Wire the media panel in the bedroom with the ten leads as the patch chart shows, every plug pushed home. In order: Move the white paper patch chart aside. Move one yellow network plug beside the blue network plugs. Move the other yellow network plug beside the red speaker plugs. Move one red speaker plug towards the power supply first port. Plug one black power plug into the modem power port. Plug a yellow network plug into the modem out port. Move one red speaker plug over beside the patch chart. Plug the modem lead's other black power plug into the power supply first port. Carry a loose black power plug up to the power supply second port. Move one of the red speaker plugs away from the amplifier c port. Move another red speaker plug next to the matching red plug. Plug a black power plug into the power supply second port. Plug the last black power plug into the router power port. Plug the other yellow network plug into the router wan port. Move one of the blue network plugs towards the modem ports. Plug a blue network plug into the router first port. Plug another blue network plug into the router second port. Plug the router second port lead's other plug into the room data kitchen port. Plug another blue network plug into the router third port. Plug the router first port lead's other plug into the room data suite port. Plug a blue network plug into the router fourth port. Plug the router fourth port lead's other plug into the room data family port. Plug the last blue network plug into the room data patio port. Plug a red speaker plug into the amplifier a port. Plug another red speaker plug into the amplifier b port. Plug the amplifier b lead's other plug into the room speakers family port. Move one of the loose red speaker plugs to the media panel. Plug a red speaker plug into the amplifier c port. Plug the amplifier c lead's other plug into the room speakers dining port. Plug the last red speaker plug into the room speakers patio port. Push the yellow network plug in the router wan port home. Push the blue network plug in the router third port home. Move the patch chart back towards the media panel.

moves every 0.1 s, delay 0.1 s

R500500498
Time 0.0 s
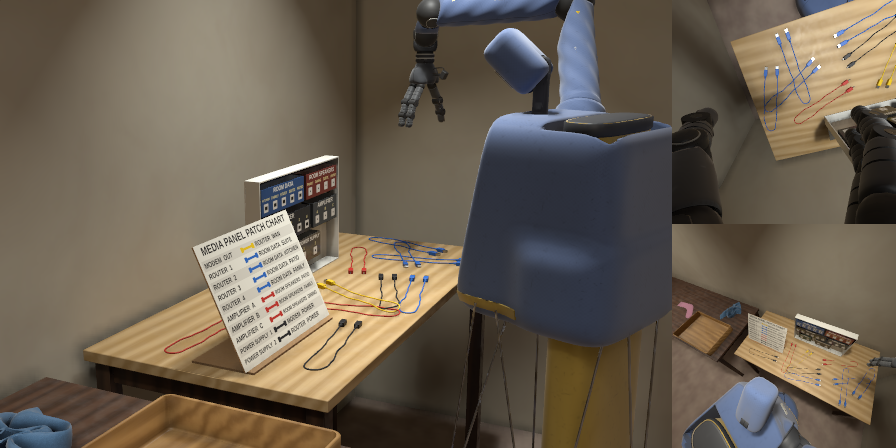C514 R572575921500600500429501429152t500408677i515590678m485590678e679487892

R500499498
R500496498e500497501
R500492498e500492501
R500487498e500488501
R500484498e499484502
R500480498e499480502
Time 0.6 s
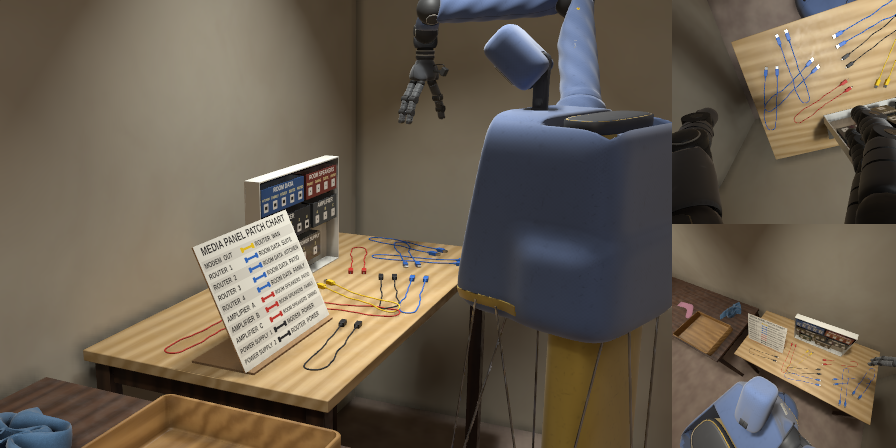C514 R572572921500600500429500429152t500408677i515590678m485590678e679484892

R500477498e499477501
R500474498e499476499
R500472498e499476498
R500475498e499478499
R500478498e499479500
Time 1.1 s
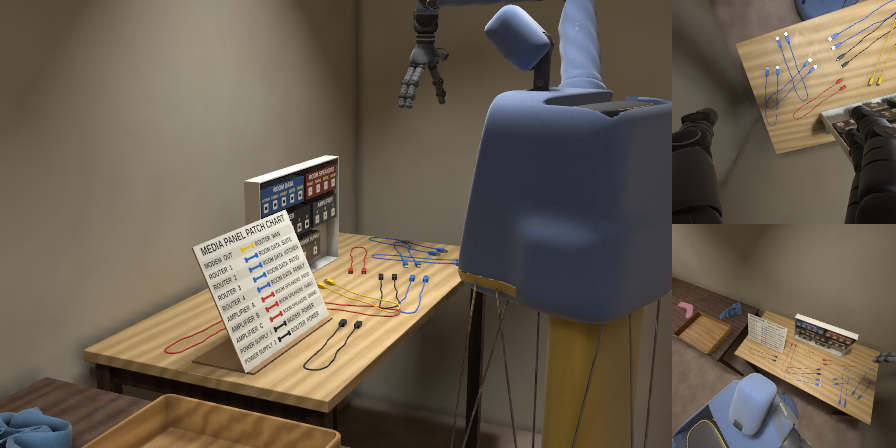C514 R572559921500600500429500429152t500408677i515590678m485590678e679471891

R500481498e499480502
R500480498e499480502
R500479498e499480501
R500479498e499480501
R500480498e499480501
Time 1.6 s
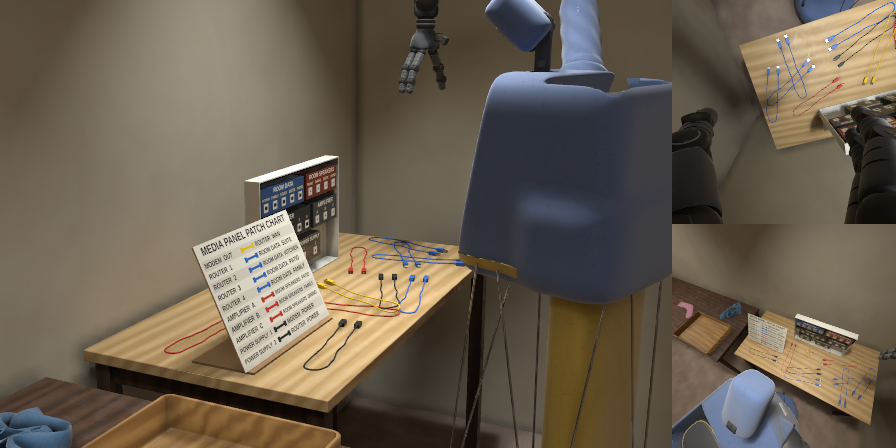C514 R572547921500600500429500429152t500408677i515590678m485590678e679458891

R500479498e499480501
R500479498e499480501
R500479498e499480501
R500480498e499480501
R500480498e500480502
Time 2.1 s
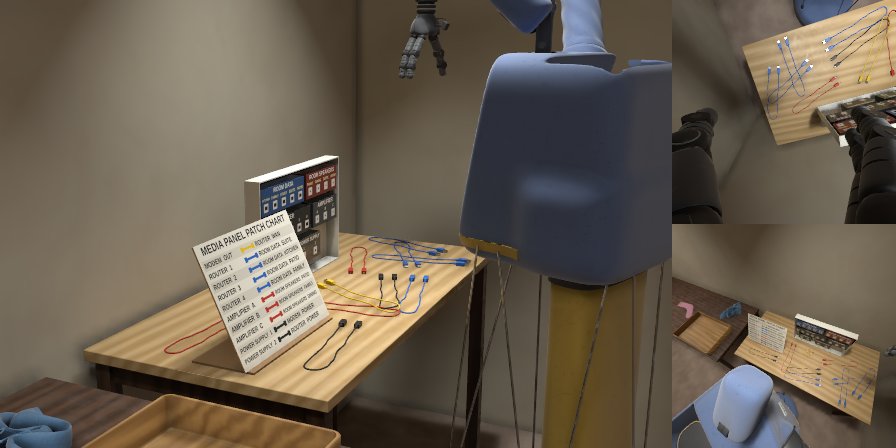C514 R572536921500600500429500429152t500408677i515590678m485590678e679447891

R500479498e500479502
R500478498e499478501
R500477497e499478500
R500479497e499480501
R500479498e499480501
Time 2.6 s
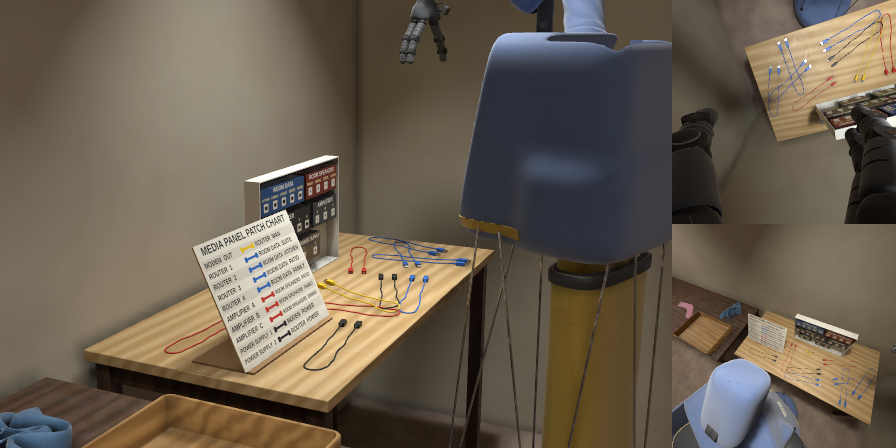C514 R572524921500600500429500429152t500408677i515590678m485590678e679436891

R500480498e499480501
R500479498e499480501
R500480498e499481502
R500480498e499480502
R500479497e499479501
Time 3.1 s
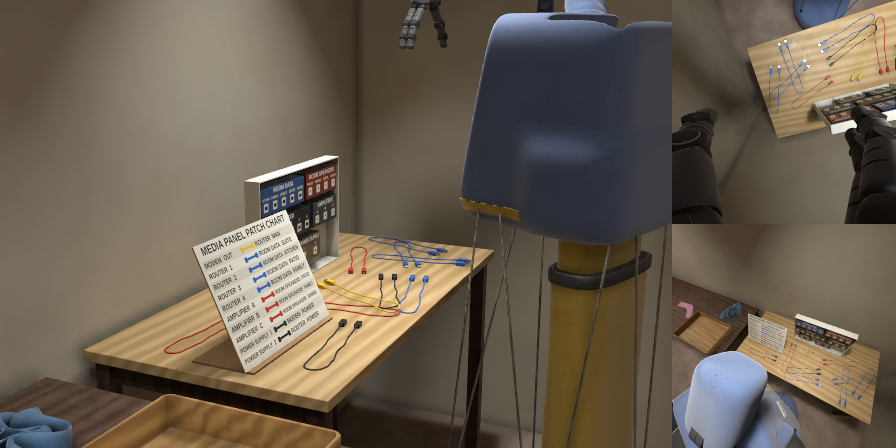C514 R572514921500600500429500429152t500408677i515590678m485590678e679427891

R500478497e499479501
R500479498e499480501
R500480498e499480502
R500482498e500481503
R500486498e500483504
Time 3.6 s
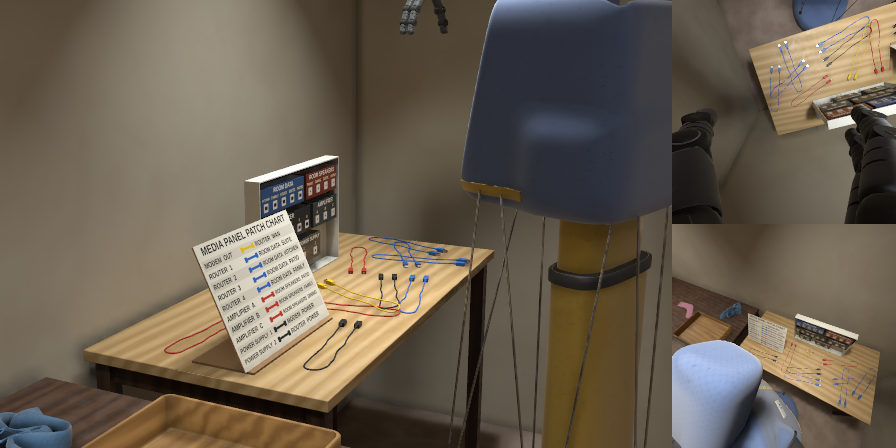C514 R572503921500600500429500429152t500408677i515590678m485590678e679416891

R500491498e500489503
R500495497e500495502
hold
hold
R500499498
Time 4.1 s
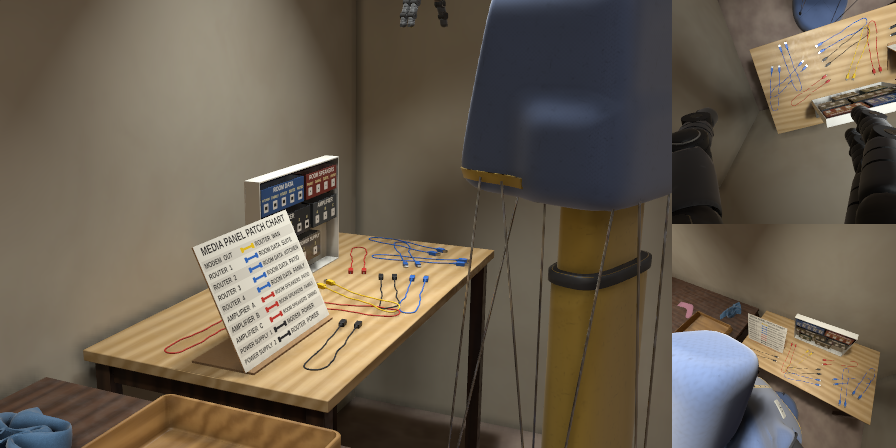C514 R572499921500600500429500429152t500408677i515590678m485590678e680410892

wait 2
B500501501
B498503507
B496506515
B494509523
B492513530
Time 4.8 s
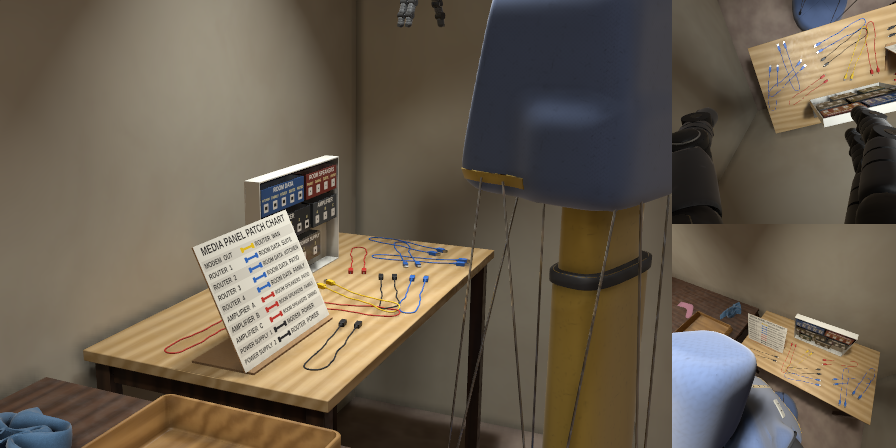C514 R567499918500600500431500427152t500408677i515590678m485590678e673410891

B490517539
B488520547
B486522554
B484525560
B482528566
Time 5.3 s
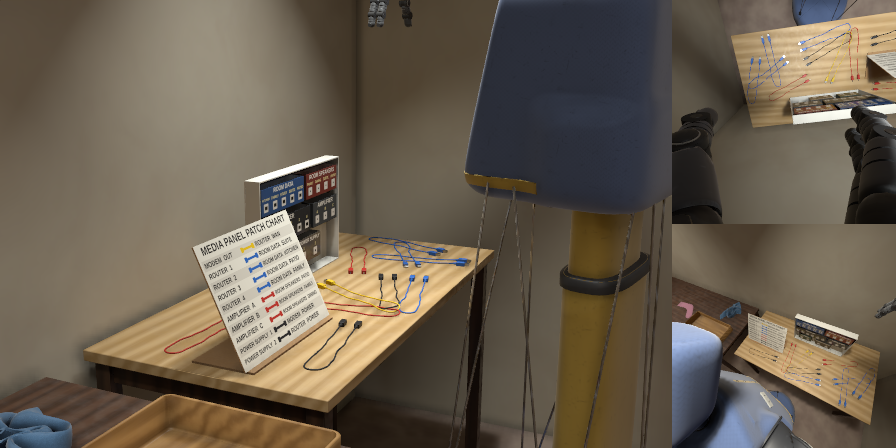C514 R541499896500600500442500418152t500408677i515590678m485590678e651410886

B481530571
B479531576
B478533579
B477534582
B477535585
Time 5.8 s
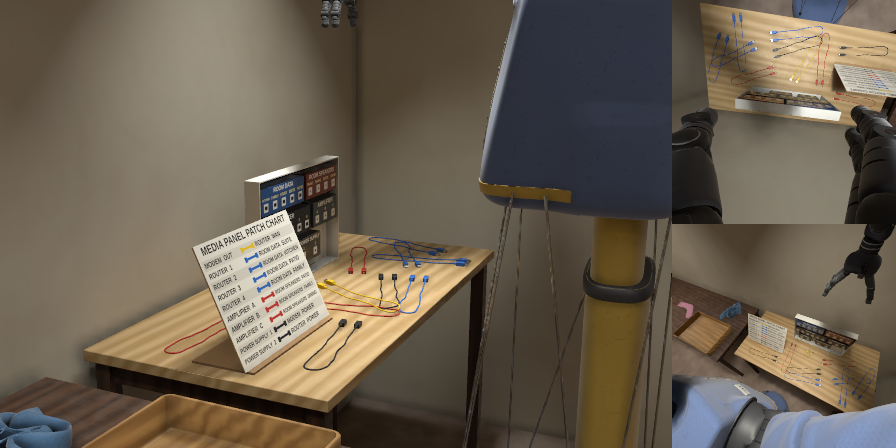C514 R499499842500600500468501405152t500408677i515590678m485590678e604410861

B476536586
B476536586
B476535586
B476535585
R502500499 B477535583
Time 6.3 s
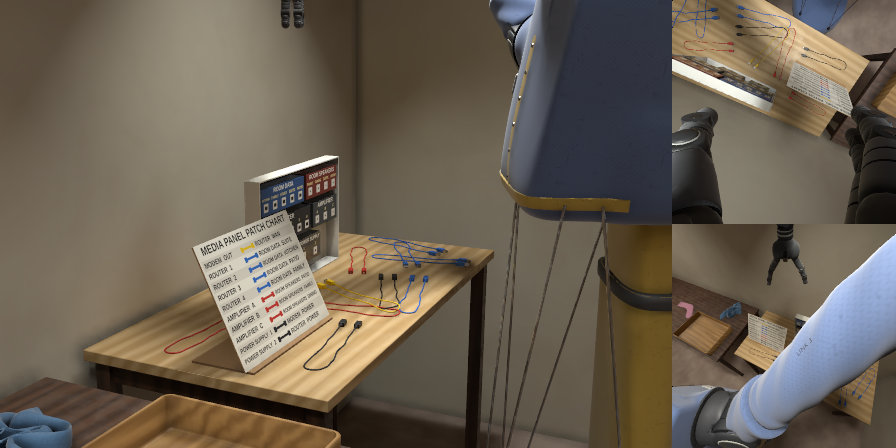C514 R475499781500600501496501400152t500408677i515590678m485590678e574410833

B478533580
B479531576
B481530571
B482528566
B483525561
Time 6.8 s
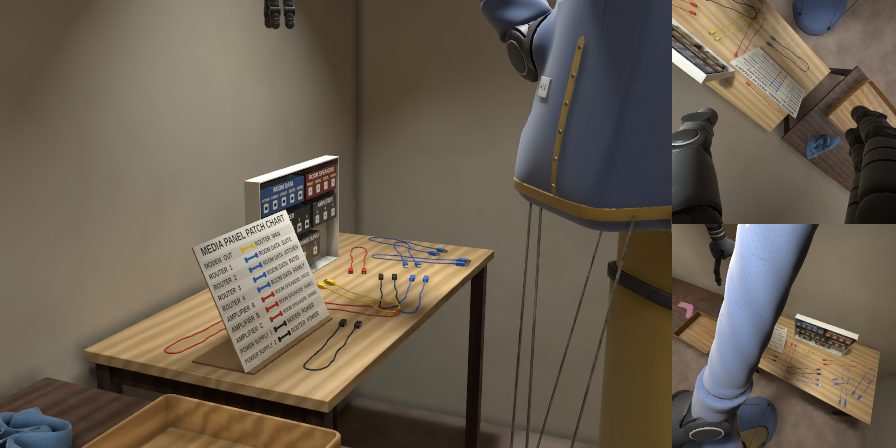C514 R469499709500600501527501404152t500408677i515590678m485590678e546410785

B485522554
B488520547
B490517540
B492513532
B494510523
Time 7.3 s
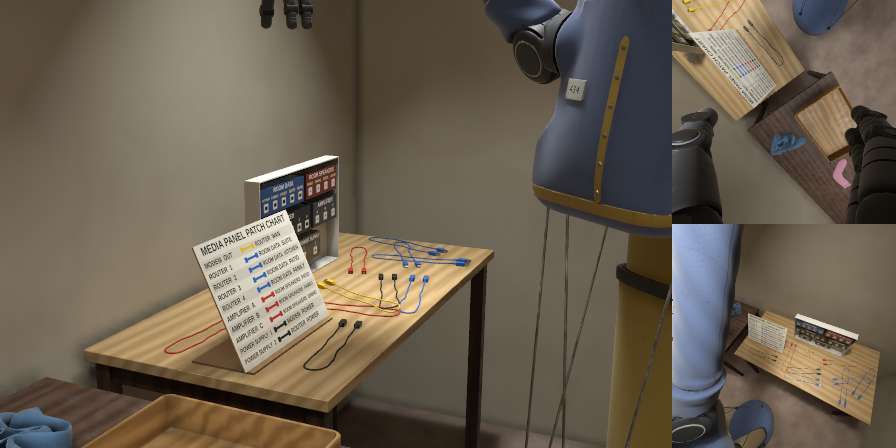C514 R476499668500600501543501410152t500408677i515590678m485590678e539410758

B496507515
hold
hold
hold
hold
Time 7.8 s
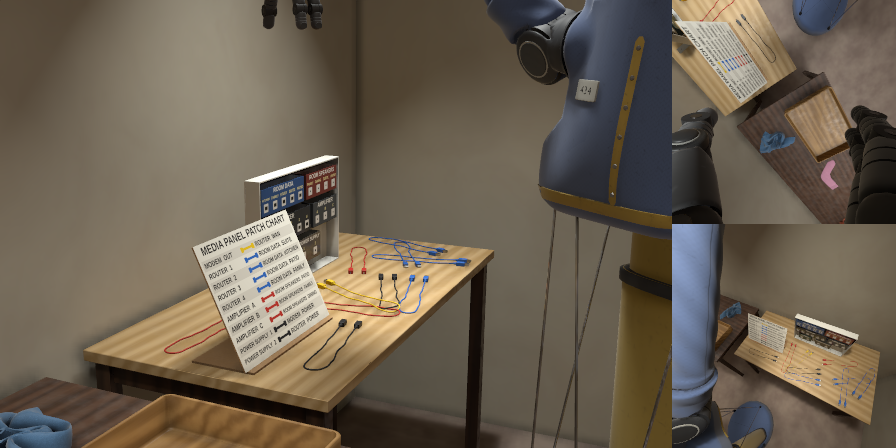C514 R479499660500600501547501412152t500408677i515590678m485590678e538410754

hold
hold
R500511507500498500500t500507500i500493500m500493500e505498504
R495525518500495500500t500512500i500488500m500488500e505501511
R491538530500493500500t500511500i500489500m500489500
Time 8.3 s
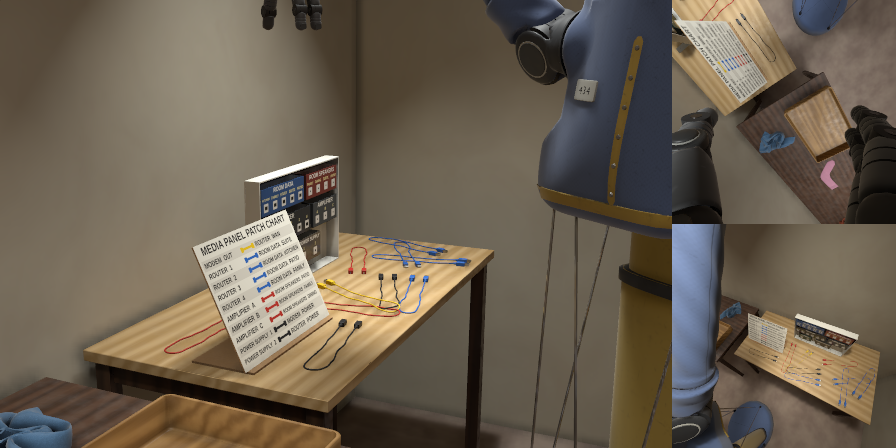C514 R478500661500600501547501412152t500410677i515589678m485589678e539410754

R488547536500491501500t500509499i500490499m500490499
R486551539500490501500t500507500i500489500m500489500
R487550539500491500500t500506500i500489500m500489500
R488549538500491500500t500506500i500488500m500488500
R488549538500491501500t500507500i500489500m500489500e489531531
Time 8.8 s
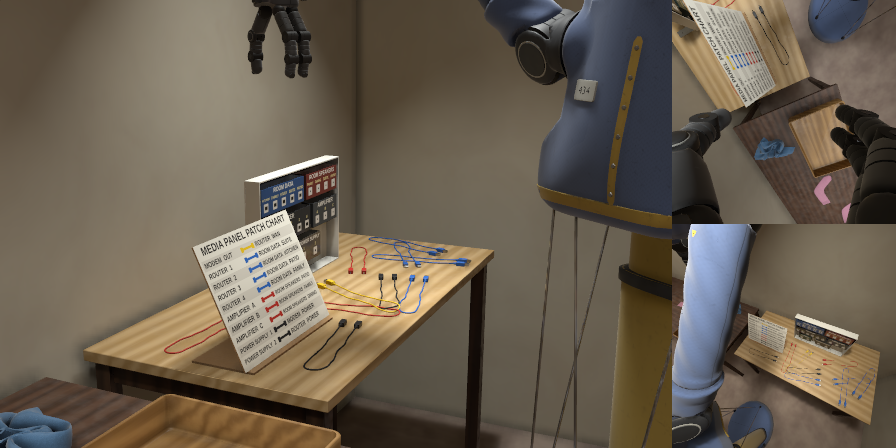C514 R471524679500600501561500421121t500426677i515569678m485569678e535420767

R487549539500491501500t500507500i500489500m500489500
R487550541500491501500t500508500i500488500m500488500
R486549541500491501500t500508500i500488500m500488500
R487549540500491501500t500509500i500488500m500488500
R486548539500491501500t500509500i500488500m500488500
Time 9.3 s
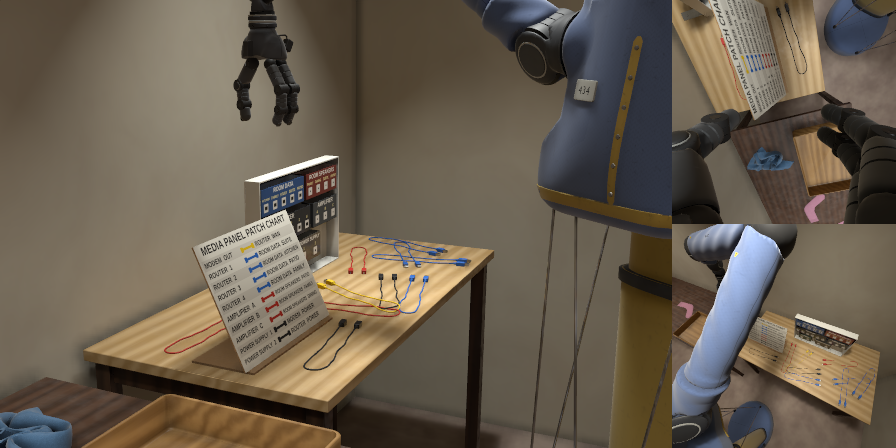C514 R462550701501600500573500432092t500437677i515552678m485552678e531435782

R486549540501491501500t500510500i500488500m500488500
R486549540501491501500t500509500i500495500m500495500
R487549540500491501500t500511500i500495500m500495500
R486549540500491501500t500511500i500497500m500496500e495532519
R487550540501492501500t500512500i500497500m500497500
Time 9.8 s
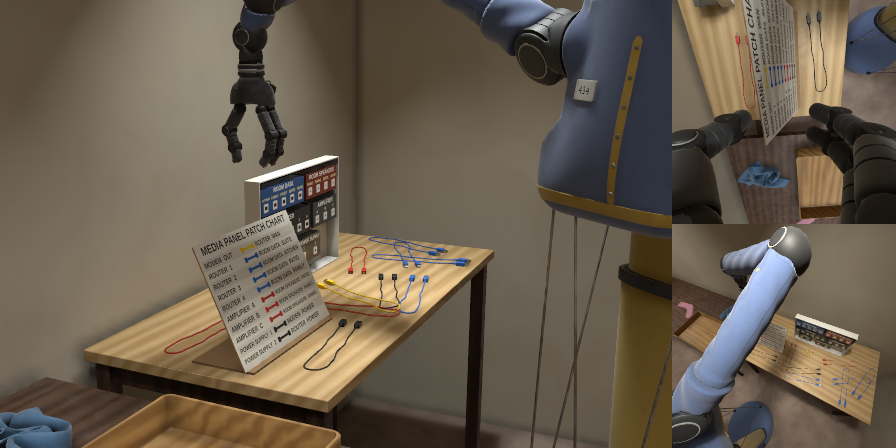C514 R454576722501600500584499445065t500451677i515539678m485539678e528449792

R488552534500493501500t500509498i500491498m500491498
R491554528500494502500t500503500i500499500m500499500
R495550517501496502500t500502500m500501500
R498541508501498501500
R500529501500499501500t500501500
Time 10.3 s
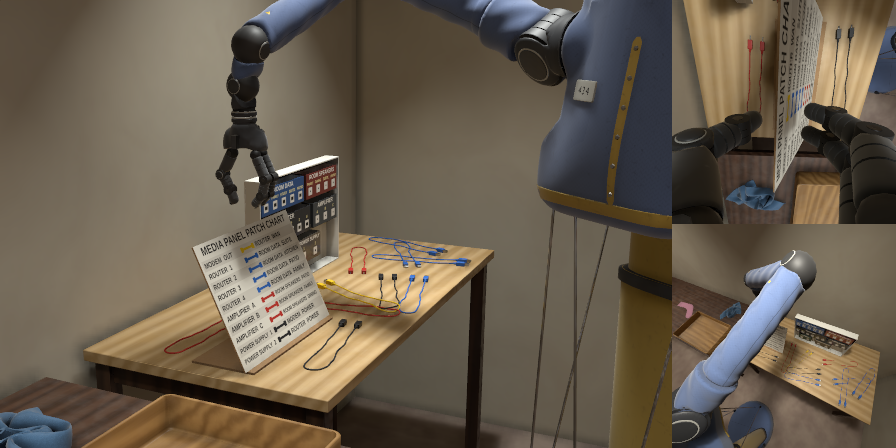C514 R447606739501600500590500456049t500463677i515535678m485534678e521465795

R501519500
R502509500
hold
hold
R501499499
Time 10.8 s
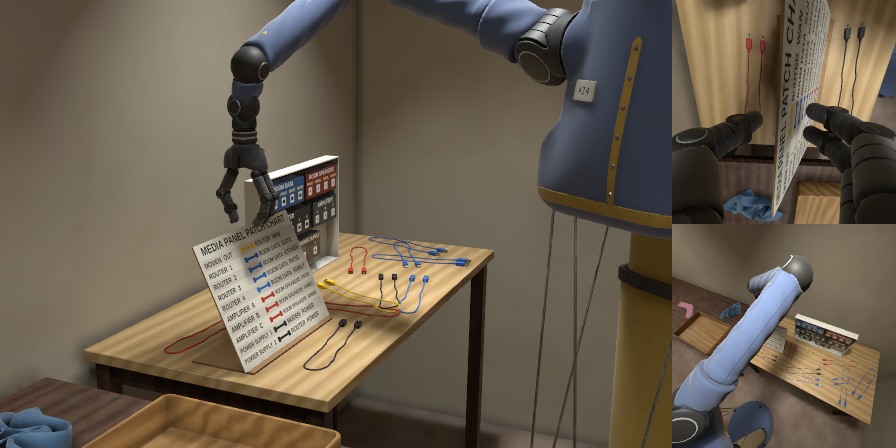C514 R447613739500600500590500457049t500463677i515535678m485535678e520467796

hold
hold
R502499498
R503499498
hold
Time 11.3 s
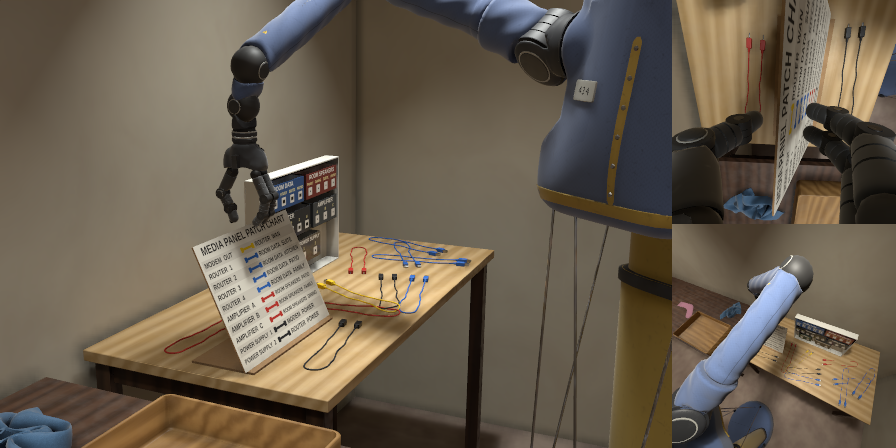C514 R447613739500600500590500457049t500463677i515535678m485535678e520467796

R502500499
hold
hold
R507500506t500501500i500499500
R513500513t500510498i500492499m500493499
R517500517t500503500i500496500m500497500
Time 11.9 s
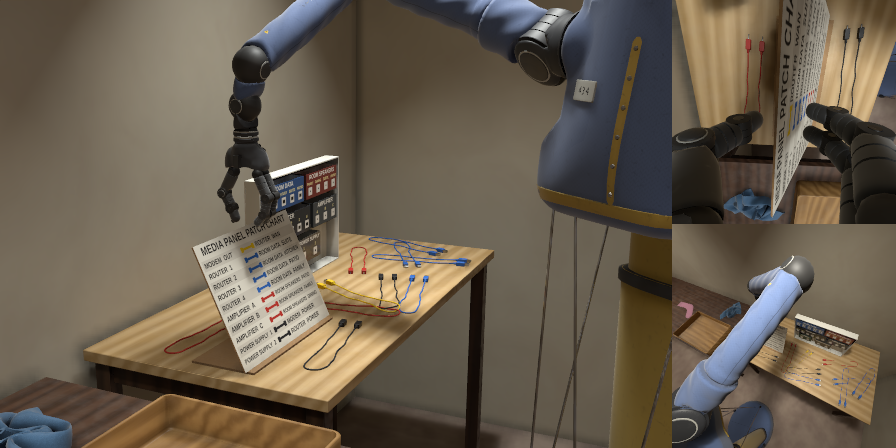C514 R449613740500600500590500457049t500464677i515535678m485535678e521467797

R517500518t500509498i500492498m500492499
R515500517t500520493i500483495m500483495
R515500516t500499501i500501501m500500501
R515501516i500506502m500505502
R515503515501501500500
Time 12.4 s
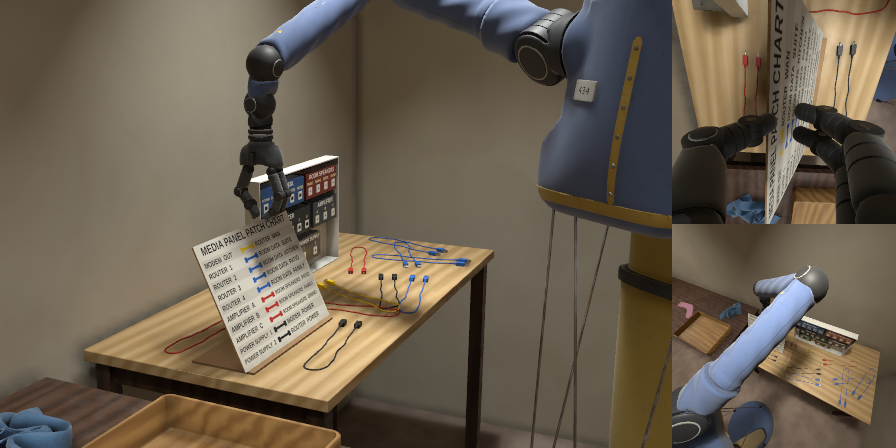C514 R457613751500600500590500457031t500473675i515527678m485527678e531472809

R513508512
R510515508i500501500m500501500
R505520505
R504523502
R505527501
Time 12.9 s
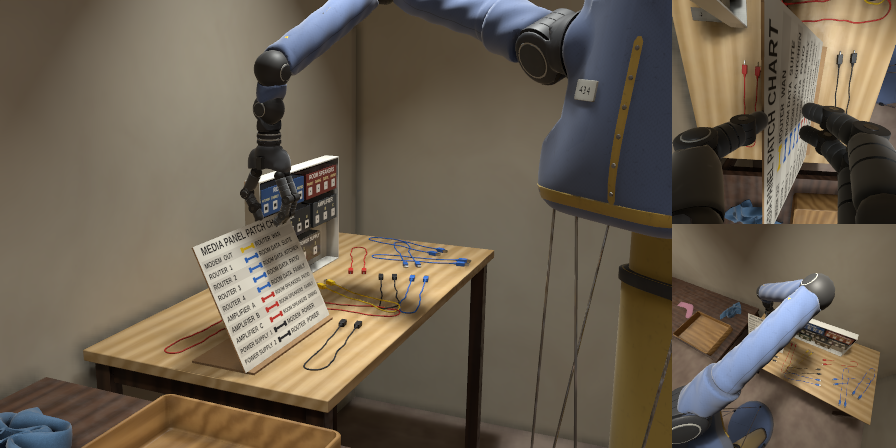C514 R459617754497600501590503456037t500471674i515530678m485530678e533475812

R506529501t500497503
R507528501t500496505
Rt500494506
Rt500493507
R509526501t500492508
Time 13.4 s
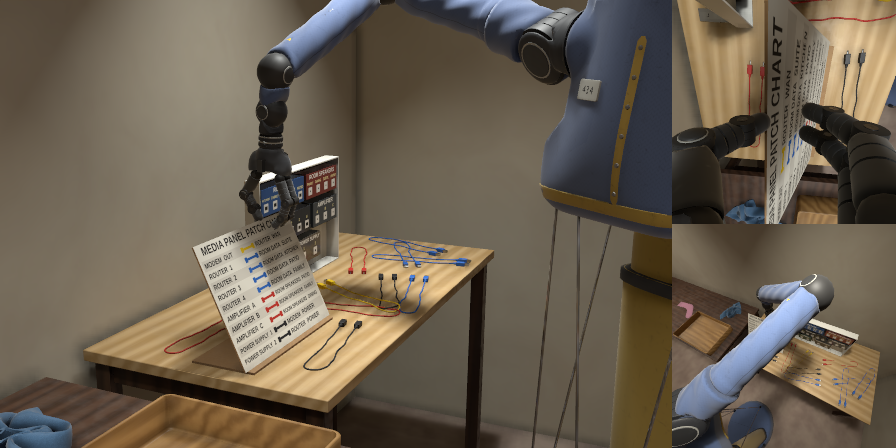C514 R459618754494600502590506456035t500472672i515530678m485530678e533476812

Rt500494507i500496500m500495500
Rt500496502i500495500
Rt500499498i500495500m500495500
Ri500495500m500495500
Ri500495500m500495500
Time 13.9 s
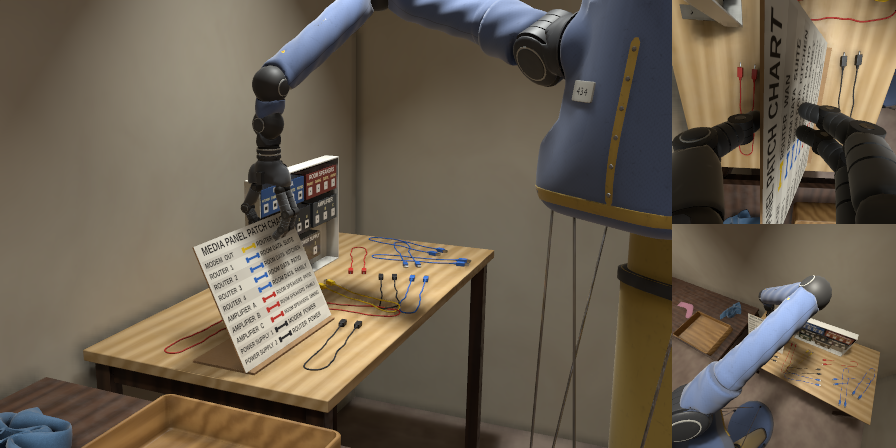C514 R460625755500600501590501456038t500464677i515526678m485525678e531478811

Ri500495500m500495500
Ri500495500m500495500
Ri500495500m500495500
Ri500495500m500495500
Ri500495500m500495500
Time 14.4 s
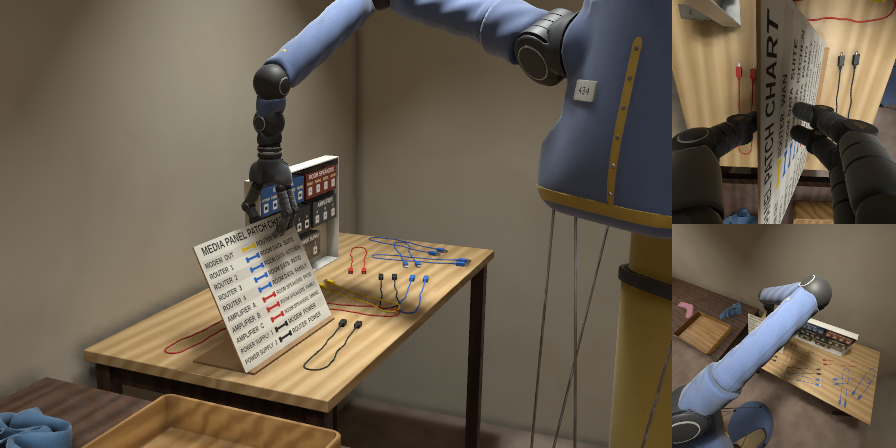C514 R460624755500600501590500456031t500464677i515518678m485518678e531478811

Ri500495500m500495500
Ri500495500m500495500
Ri500495500m500494500
Ri500495500m500494500
Ri500495500m500495500
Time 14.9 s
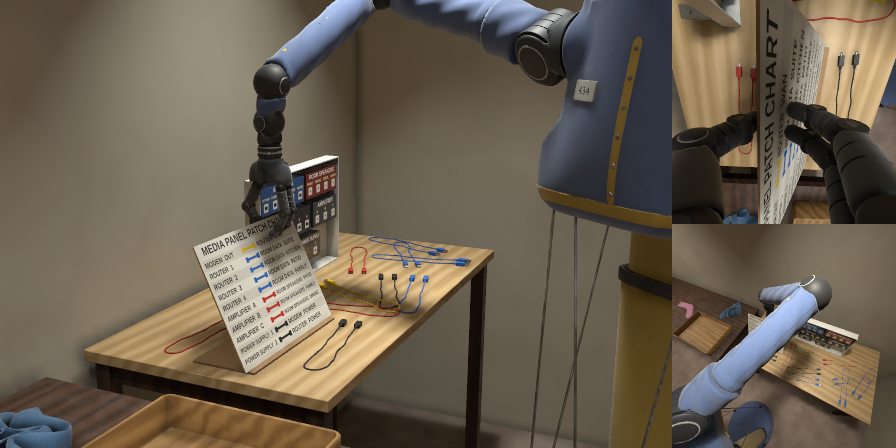C514 R460624755500600501590500456023t500464677i515510678m485510678e531478811

Rt500507499i500496498m500496498
Rt500503500i500498500m500499500
Rt500505500i500499500
Rt500504501
hold
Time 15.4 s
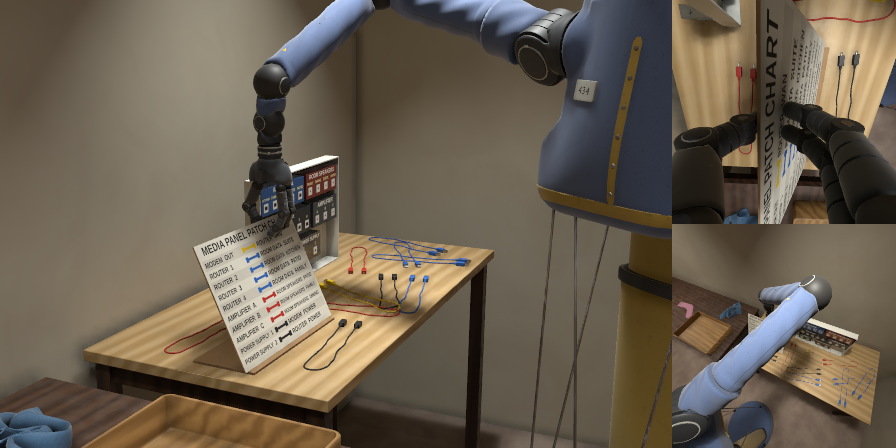C514 R461624755500600501590500456015t500469676i515507678m485507678e531478811

Rt500505500
Rt500506498i500496499m500495498
Rt500514495i500490496m500489495
Rt500520491i500484492m500483491
Rt500519492i500485492m500485492
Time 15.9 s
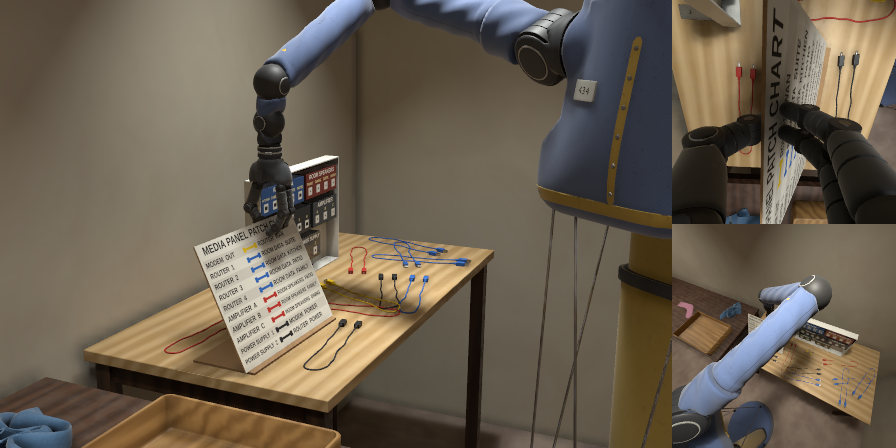C514 R461624755500600500590500456003t500478675i515503677m485503677e531478811

Rt500519492i500484492m500484492
Rm500484493
hold
Ri500485493m500485493
R501500500500500501500
hold
R502500499
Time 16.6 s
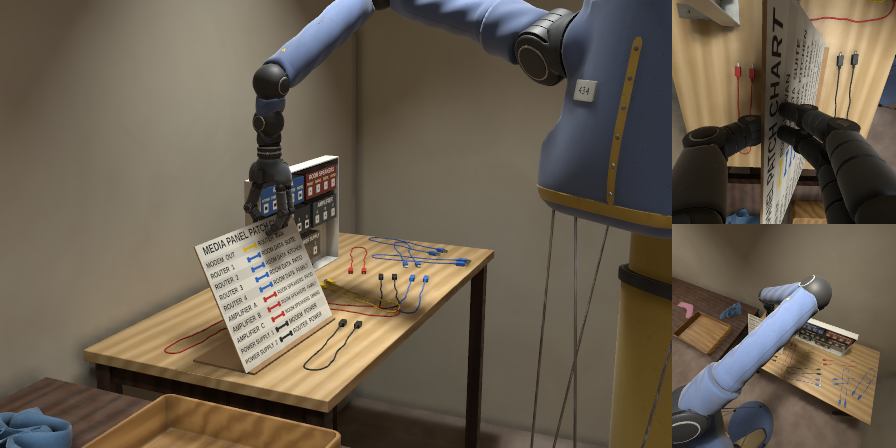C514 R461624755501600500590499456001t500478675i515502676m485502676e531478812

R505498497
R509496496
R513495494
R516494493
R518493492500500501500e509504509
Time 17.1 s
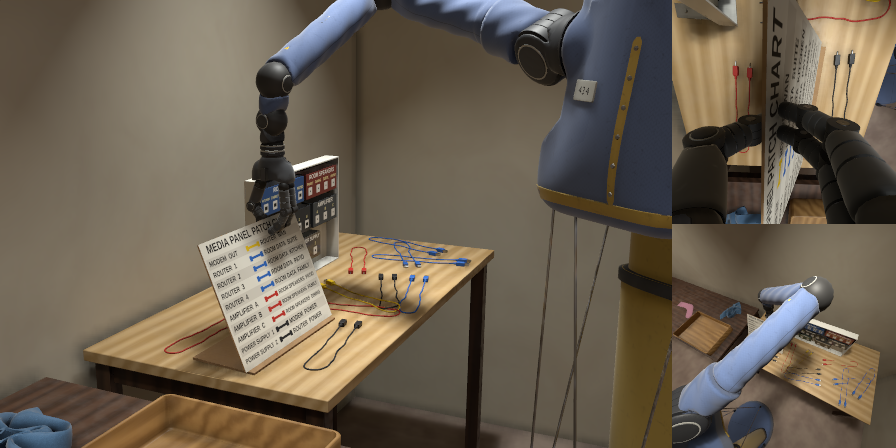C514 R463623753500600500590500456001t500478675i515502676m485501676e533478813

R520493490e509504509
R522493489
R523493489
R525494487
R526493487t500518493i500484492m500484492
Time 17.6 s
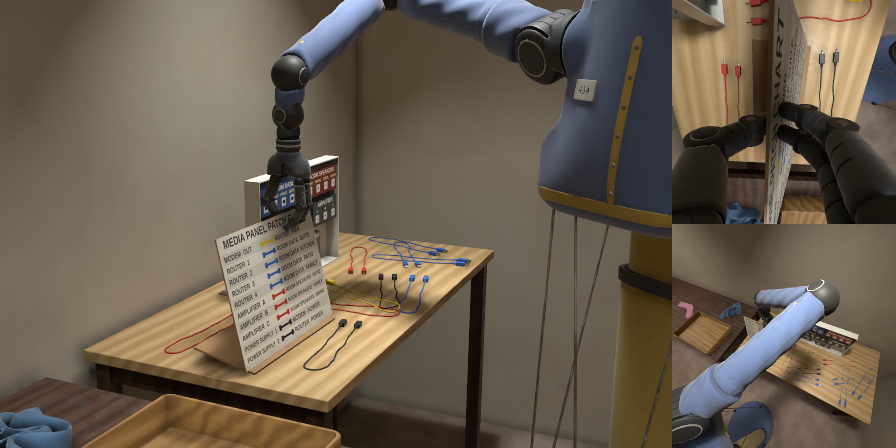C514 R474619748499600500590501456000t500480674i515502677m485501677e538478817

R523486488
R518478491
R511466492
R506460493m500483490
R504462489
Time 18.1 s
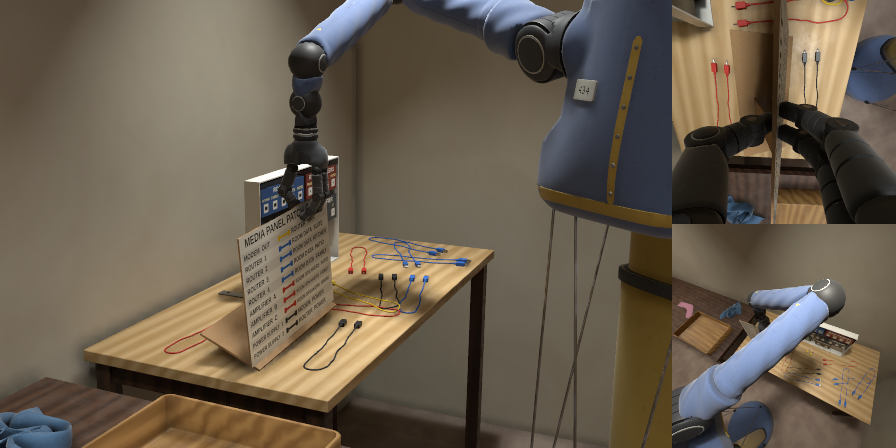C514 R483610744499600500590501456000t500480674i515501677m485501677e542473819

R504468484
R504474483
R504479485
R504484488
R504488491
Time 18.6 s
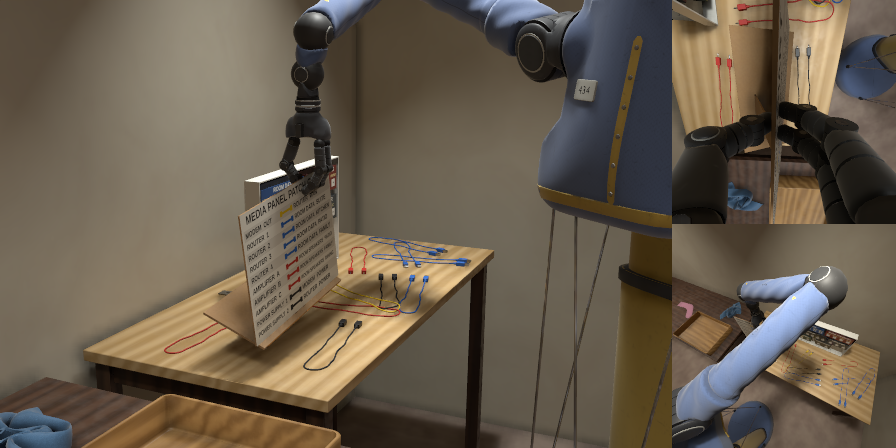C514 R485594737499600500590501456000t500480674i515501677m485501677e544463815

R503493495
hold
hold
hold
hold
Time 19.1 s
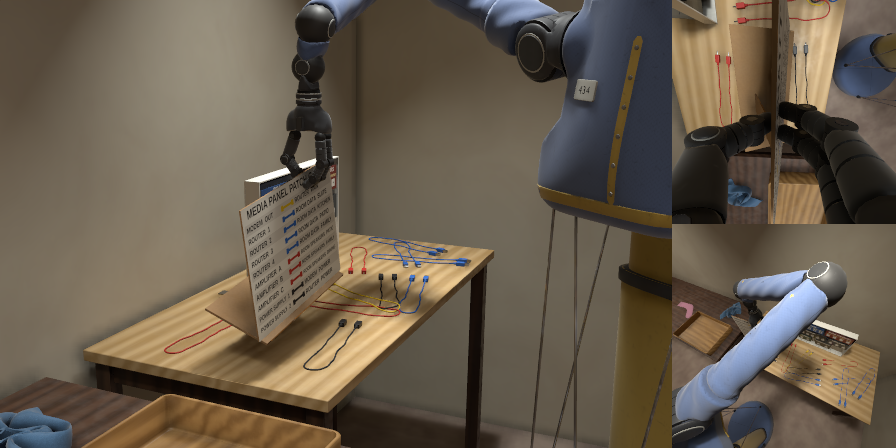C514 R485591735500600500590500456000t500480674i515501677m485501677e544461814

hold
B504500500
B511501501
R500500498 B518501500
B526501500
